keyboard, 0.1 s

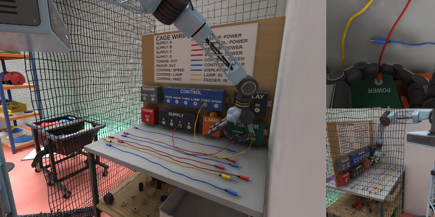R 358 340 811, -1 98 19, -87 -11 49, 1, tips 0 -16 158, 30 122 159, 0 8 161, -30 125 157. Base. Camera 390, 0 22 98, 100 0 0

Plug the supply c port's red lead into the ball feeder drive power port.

> d1 f1 w2 x1
